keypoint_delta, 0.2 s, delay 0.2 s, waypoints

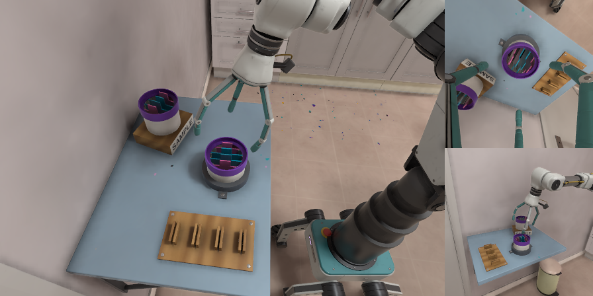R 16 438 405, -27 96 -8, -11 -11 -99, 139, tips 0 -76 200, 66 38 200, -65 38 200. Base. Camera 623, 0 79 62, 100 -1 0

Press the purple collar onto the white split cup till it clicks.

R502495501495501502495497493i500500500m500500500 B500500500
